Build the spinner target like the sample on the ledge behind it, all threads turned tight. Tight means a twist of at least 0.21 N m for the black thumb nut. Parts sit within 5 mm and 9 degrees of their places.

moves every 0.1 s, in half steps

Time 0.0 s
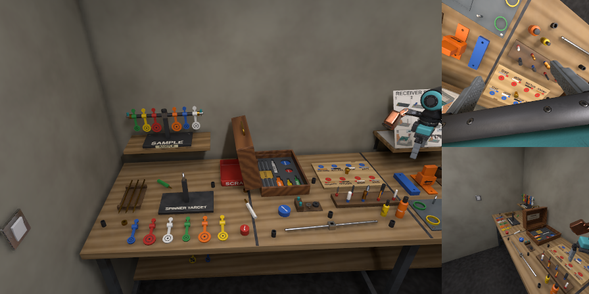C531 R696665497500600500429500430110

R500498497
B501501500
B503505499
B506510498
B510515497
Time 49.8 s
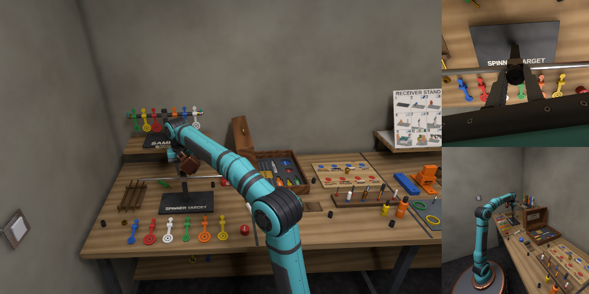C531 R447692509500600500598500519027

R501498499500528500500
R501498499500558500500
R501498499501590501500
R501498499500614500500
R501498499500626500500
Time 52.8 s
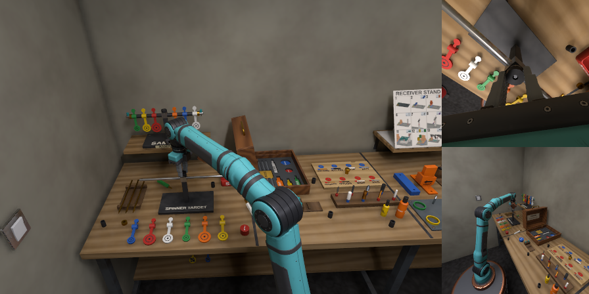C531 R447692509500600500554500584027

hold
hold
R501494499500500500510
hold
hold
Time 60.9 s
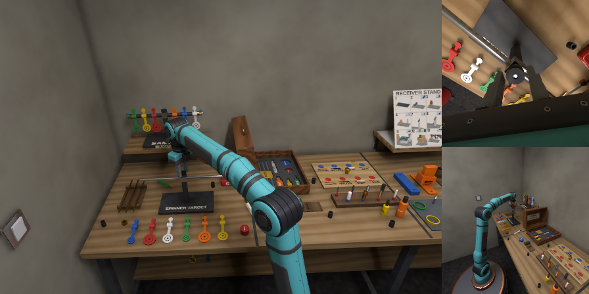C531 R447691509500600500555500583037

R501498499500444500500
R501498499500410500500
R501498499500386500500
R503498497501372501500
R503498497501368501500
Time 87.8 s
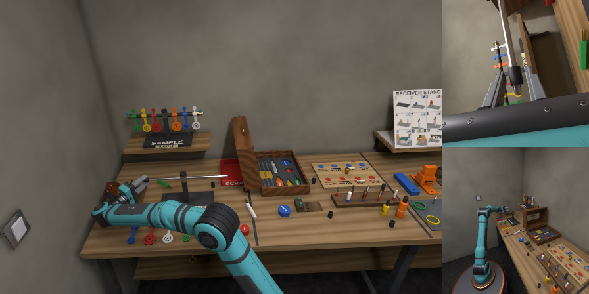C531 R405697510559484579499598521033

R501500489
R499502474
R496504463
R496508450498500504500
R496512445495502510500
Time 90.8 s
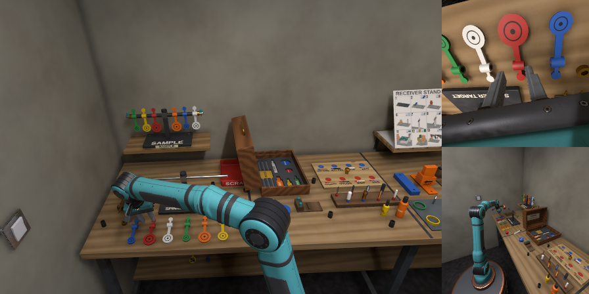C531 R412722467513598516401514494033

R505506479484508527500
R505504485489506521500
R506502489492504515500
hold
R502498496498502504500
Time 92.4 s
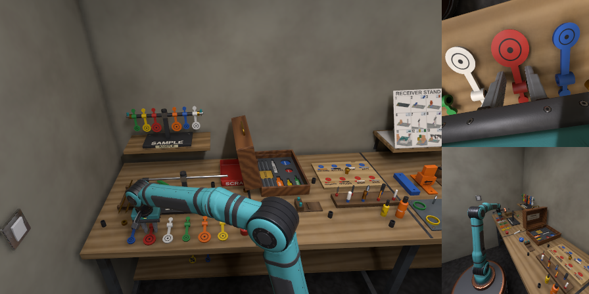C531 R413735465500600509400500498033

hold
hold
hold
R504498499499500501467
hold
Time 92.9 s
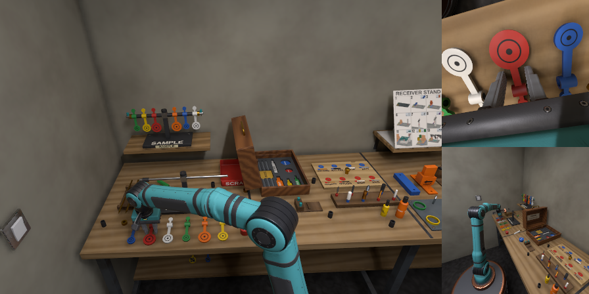C531 R413737465500600509400500498021

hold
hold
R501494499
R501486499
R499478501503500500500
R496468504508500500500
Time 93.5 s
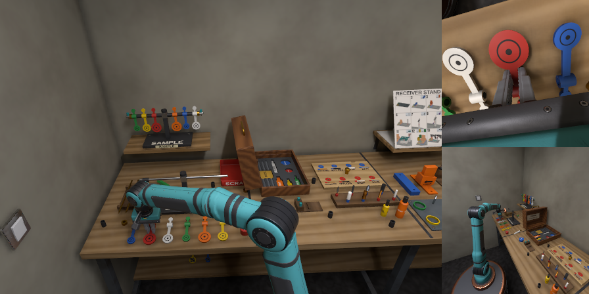C531 R413735465500600509400500498011

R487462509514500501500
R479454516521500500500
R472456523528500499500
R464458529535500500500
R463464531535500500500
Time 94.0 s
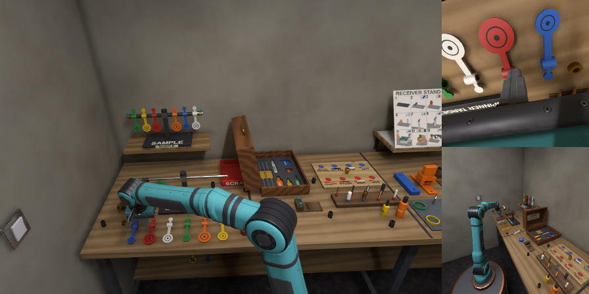C531 R408727468500597523400501498000

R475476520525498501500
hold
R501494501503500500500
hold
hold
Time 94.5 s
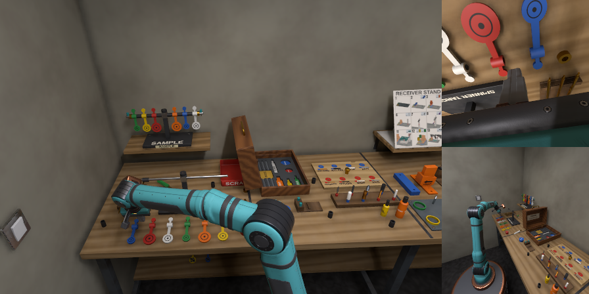C531 R404724472500593536400501498000

hold
R507496496497500500532
R510496493496500501500
R518494487490500501500
R521494481487500501500
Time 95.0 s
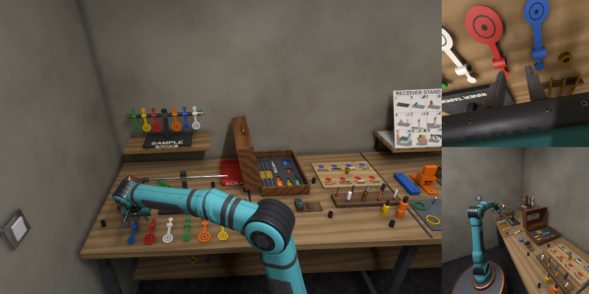C531 R405724471500594534400501498032

R527494479484498501500
R527494479483498502500
R528494477483500502500
R527492479484500501500
R521494481486500499500
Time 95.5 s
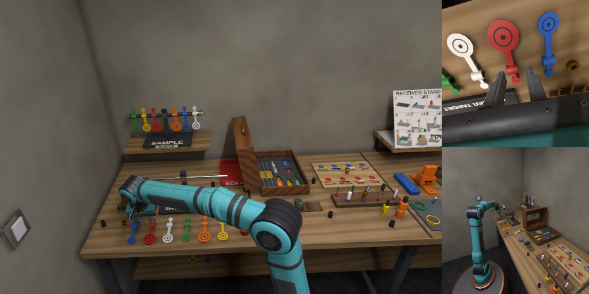C531 R411723466499598522400500497032

R516496488
R510498493494500500500
hold
hold
hold
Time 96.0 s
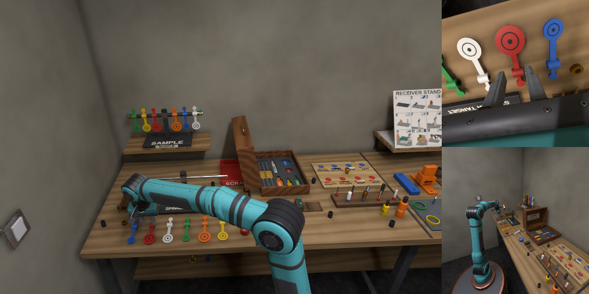C531 R412723465500598517400500497032

R503506500
R501518501
R503538503
R501550504
R503552503
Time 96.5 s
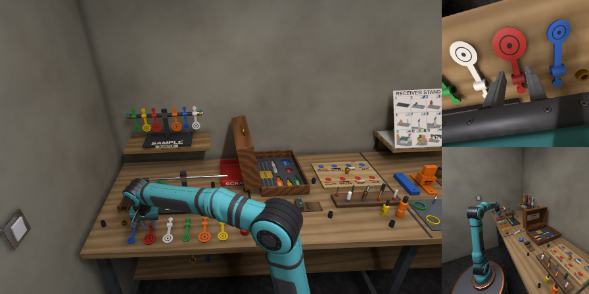C531 R412730465500598517400500497032

R503546503
R503532503
R501518501
R503506500
hold
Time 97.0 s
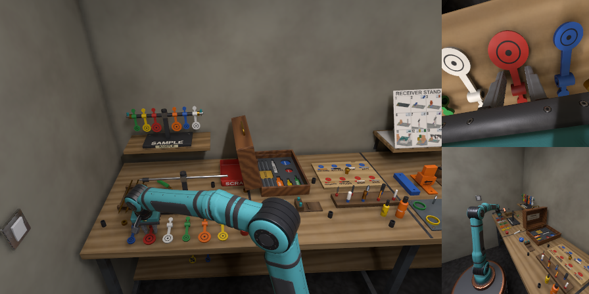C531 R412736466500598517400500497032

hold
R501498499500500500468
hold
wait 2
R503496500
R501490499
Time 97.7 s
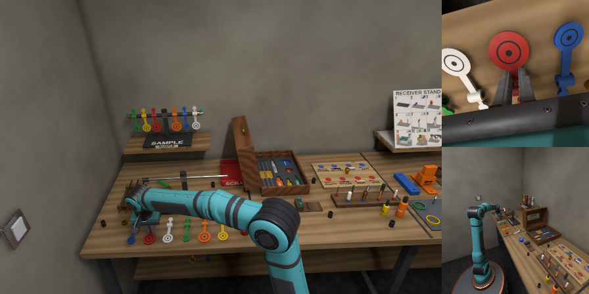C531 R412736466500598517400500497011

R500484500
R496474501504500502500
R488466505508500500500
R480458510515500502500
R472454517520500501500
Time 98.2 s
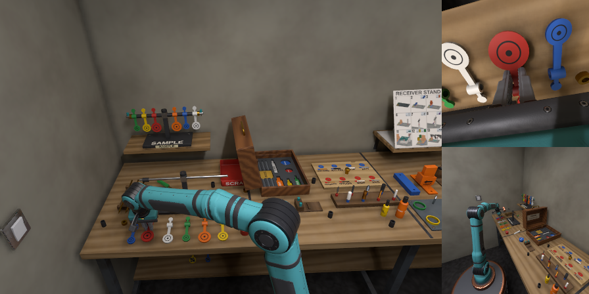C531 R410732467499598522400500497011

R465452524528500502500
R457454530534500502500
R455458537541500501500
R454462541544500501500
R455464543544500501500
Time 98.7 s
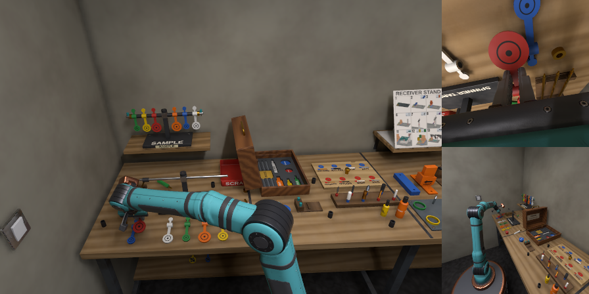C531 R402723473499590544400500497011

R457462544544500501500
R458462543544498501500
R458464543545498500500
R460462542545498502500
R464462543545500502500
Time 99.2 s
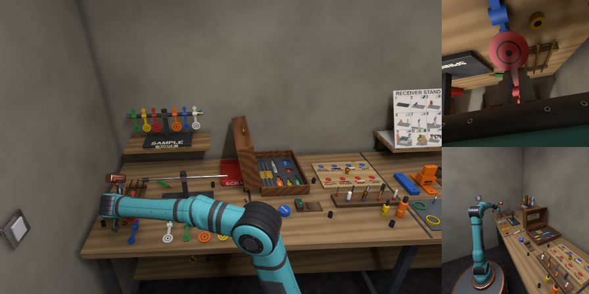C531 R390715484499568574400501497011

R470464548545500502500
R479468551545500502500
R489470553545500502500
R497472556545500502500
R507476558542500502500
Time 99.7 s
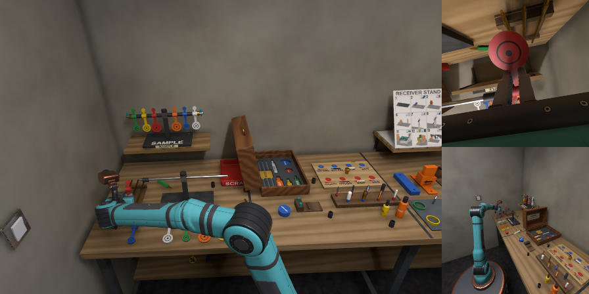C531 R386709495498542591400501497011

R513478556538500503500
R517482549532500503500
R515484538527500503500
R511490528520500501500
R509492519514500501500
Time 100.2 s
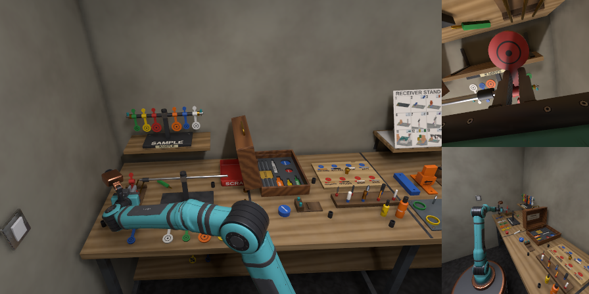C531 R388705506497515599400500497011

R507494510
hold
hold
hold
R507496499
R513496499501502501500
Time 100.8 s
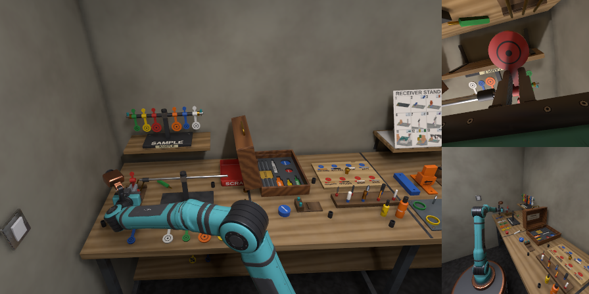C531 R389705508497512599400500497011

R521496500
R527498500500502503500
R534498499
R541496498
R552494499
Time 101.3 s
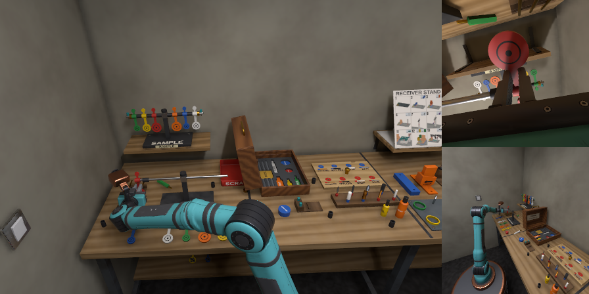C531 R395705508498512599400499498011

R564496502
R572496502
R575496503
R576496501
R576496501
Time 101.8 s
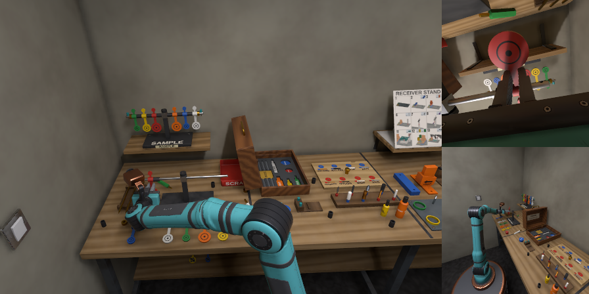C531 R411705508498512599400499498011

R579496501
R579496501
R576496501
R574498501
R565496501
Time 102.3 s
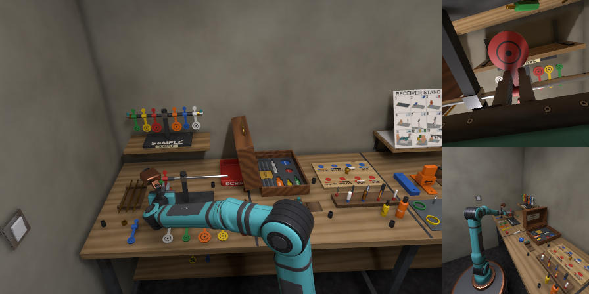C531 R426705508498512599400499498011

R554498500
R538496501
R523498501
R511496501
hold
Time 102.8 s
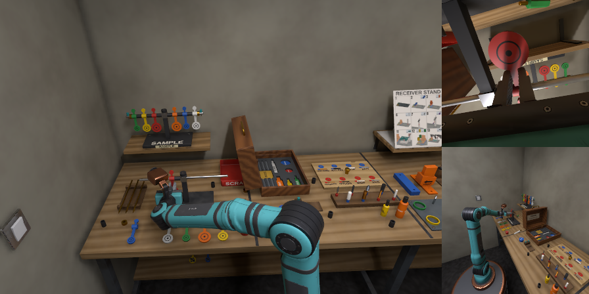C531 R434705509498512599400499498011

R504496499
hold
hold
R504496499501500501515
hold
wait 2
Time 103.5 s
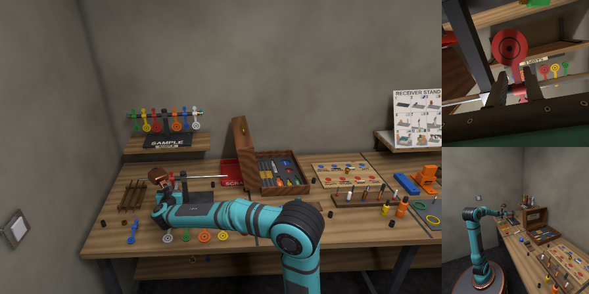C531 R434705508498512599400499498026

R502498496
R502496487
R503496476
R499494463
R491496451497498500500
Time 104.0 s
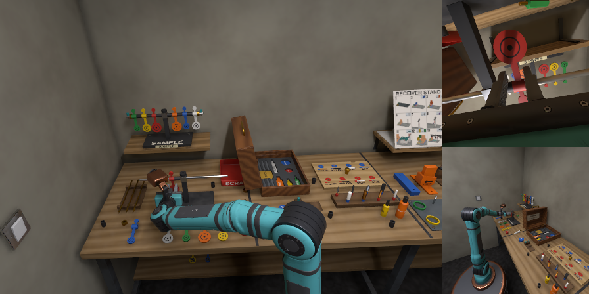C531 R434705505498511599400498498026

R477498445495492497500
R459504440492488497507
R439508441488482495500
R418516447483476493500
R400522455482470492500
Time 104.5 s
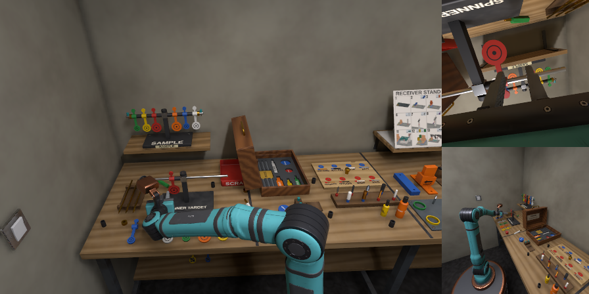C531 R423706492489519598401501488033

R387528461479466492500
R379530464478464490500
R374530465477462489500
R374530465477462489500
R374532465475462490500
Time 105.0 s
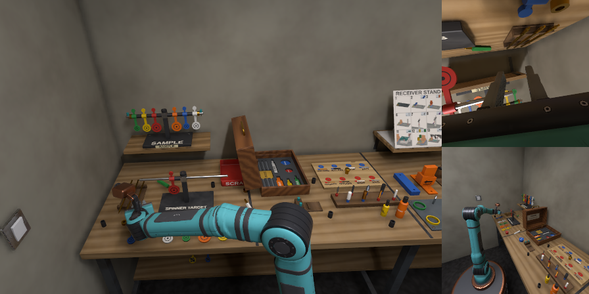C531 R396714484466537587408505462033

R374532465476462492500
R377530465476462492500
R386528468479464492500
R400522472481468493500
R416518476485474495500
